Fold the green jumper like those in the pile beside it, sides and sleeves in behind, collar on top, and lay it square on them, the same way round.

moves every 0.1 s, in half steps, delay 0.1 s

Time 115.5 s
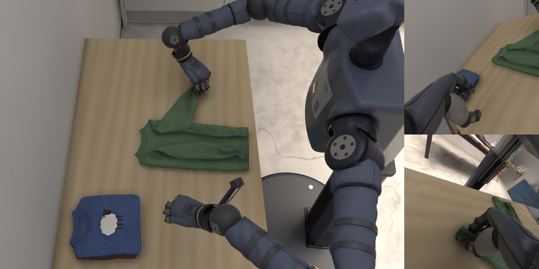C557 R509828513500600500583500445009t515530625i521553625m504555626r487558622l472556609e558764547 L500791371500599514588507453040t515480624i521425626m504426625r487425621l473423609e578729299

Rt500507500i500495500m500494500r500494500l500495500
R502502499500500500500t500507499i500495499m500494499r500494500l500495500
Rt500508499m500495499r500494500l500496500
R503504501r500494500
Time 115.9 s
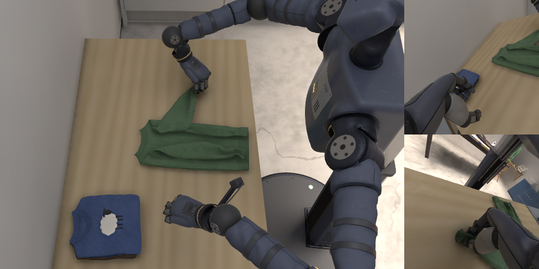C557 R510827513500600500583501445002t515532625i521549625m504549625r487551622l472550609e558763548 L500791371500599514588507453040t515480624i521425626m504426625r487425621l473423609e578729299

Rt500511497i499496498
Rt501519494i499492497m501496498
R500504500t502524492i499489496m501494497
hold
hold
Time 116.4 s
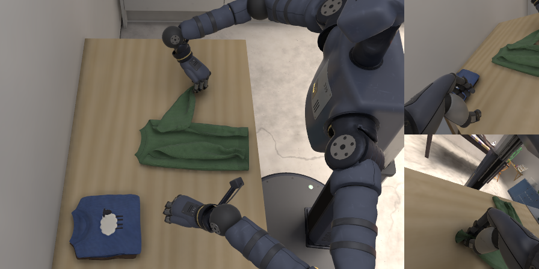C557 R509827513500600500583501445000t515534625i523549625m504548626r487547622l472549609e558763548 L500791371500599514588507453040t515480624i521425626m504426625r487425621l473423609e578729299

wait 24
R502494499t503528489i496486494m501493496
R502486496500502500500t503530488i496485493m501492496
R501476490500504500500
R501468483499504498500
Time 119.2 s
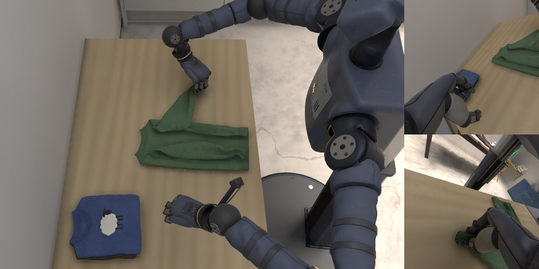C557 R510826512500600501583501444000t515536625i524548625m504548626r487547622l472549609e559763548 L500791371500599514588507453040t515480624i521425626m504426625r487425621l473423609e578729299

R502462477499506498500
R504460473500510500500
R505460471500516500500
R505460468499520498500
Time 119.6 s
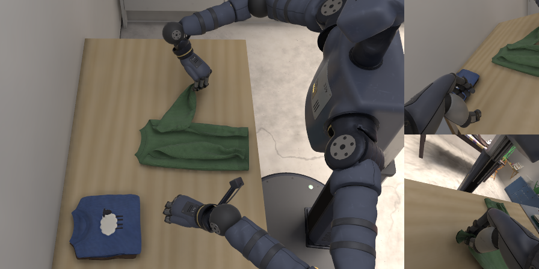C557 R510817507500600500579500439000t515536625i523549625m504549626r487547622l472549609e559761550 L500791371500599514588507453040t515480624i521425626m504426625r487425621l473423609e578729299

R507462464499520498500
R506464462500520500500
R506466462500520500500
R508468461498518501500
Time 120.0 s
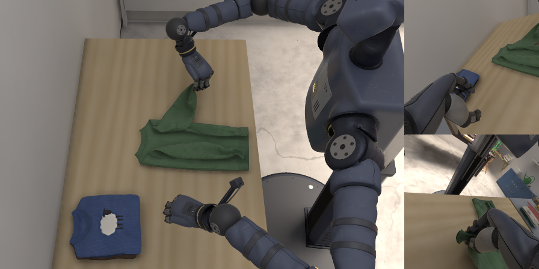C557 R512809499500600500569500428000t515536625i523549625m504549626r487547622l472549609e560761551 L500791371500599514588507453040t515480624i521425626m504426625r487425621l473423609e578729299

R509472458498518501500
R507474457500518500500
R506476458500520500500
R506480458500524500500
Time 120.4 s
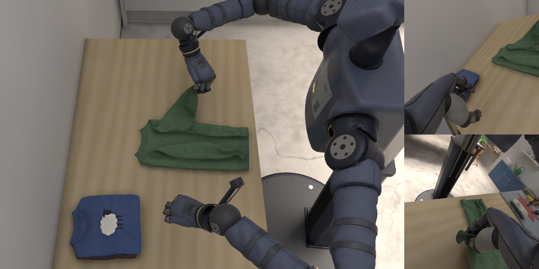C557 R513803490500600500558500419000t515536625i523549625m504549626r487547622l472549609e560761551 L500791371500599514588507453040t515480624i521425626m504426625r487425621l473423609e578729299

R507482460500526500500
R506482458500526500500e502498503
R507484457499526498500
R506486455497526499500
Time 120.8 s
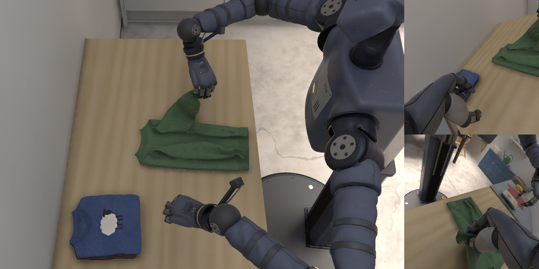C557 R515799480500600501541500409000t514536625i523549625m504549626r487547622l472549609e560761551 L500791371500599514588507453040t515480624i521425626m504426625r487425621l473423609e578729299

R505486453498526501500
R505488453500526500500
R507490452500526500500
R507492452500526500500
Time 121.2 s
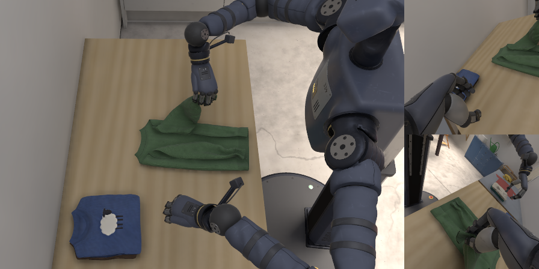C557 R516796470501600500522500403000t514536625i523549625m504549626r487547622l472549609e559763549 L500791371500599514588507453040t515480624i521425626m504426625r487425621l473423609e578729299

R506494455500526500500
R505498456502526499500
R505502456504526499500
R505504456504526499500
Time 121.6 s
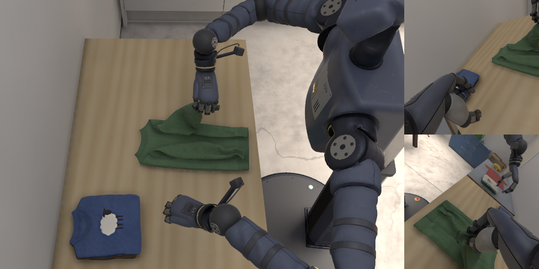C557 R517795460501600501503501400000t514536625i523549625m504549626r487547622l472549609e557765545 L500791371500599514588507453040t515480624i521425626m504426625r487425621l473423609e578729299

R503504457505526497500
R503508457505524497500
R504510455506524498500
R504512455506526498500
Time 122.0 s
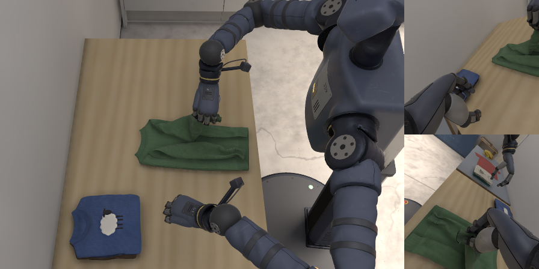C557 R518797451504600505484505401000t514536625i523549625m504549626r487547622l472549609e553768539 L500791371500599514588507453040t515480624i521425626m504426625r487425621l473423609e578729299

R503512457505526497500
R504514459505526497500
R502514460506526498500
R501514461506524498500
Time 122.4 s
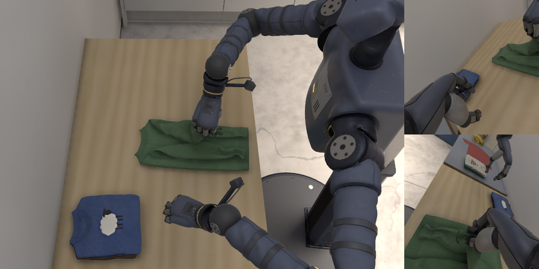C557 R519799441507599508465510407000t514536625i523549625m504549626r487547622l472549609e549772530 L500791371500599514588507453040t515480624i521425626m504426625r487425621l473423609e578729299

R502516463505524497500
R502518463508526497500
R502522460509524496500
R502526456511524498500
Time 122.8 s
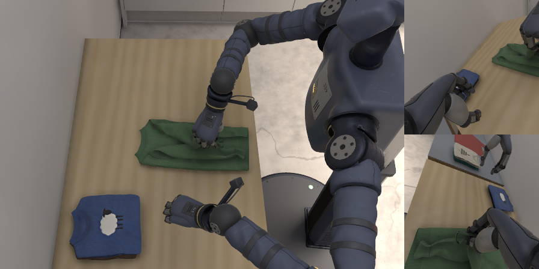C557 R519803433511599512448516416000t514536625i523549625m504549626r487547622l472549609e546775520 L500791371500599514588507453040t515480624i521425626m504426625r487425621l473423609e578729299

R503530457511522498500
R502532460511522498500
R502536463511522498500
R501538466509522496500
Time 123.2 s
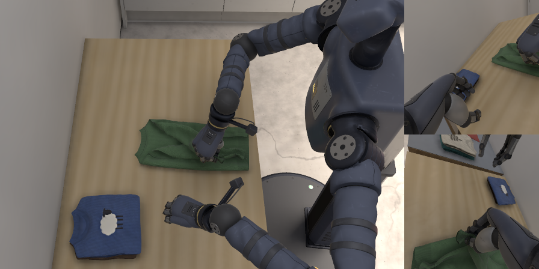C557 R520810424516597517435524428000t514536625i523549625m504549626r487547622l472549609e545779508 L500791371500599514588507453040t515480624i521425626m504426625r487425621l473423609e578729299

R499536469508520497500
R501532476507518500500
R501524483506514498500e498504475
R501516490503508498500
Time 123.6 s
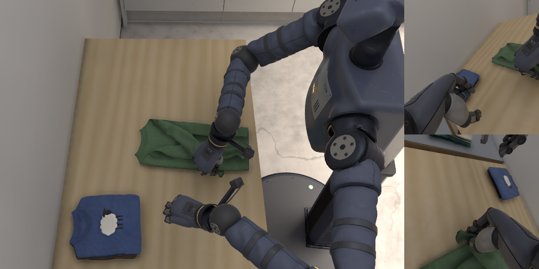C557 R520818418521596521426529440000t514536625i523549625m504549626r487547622l472549609e545781500 L500791371500599514588507453040t515480624i521425626m504426625r487425621l473423609e578729299

R499508496503504501500
hold
hold
hold
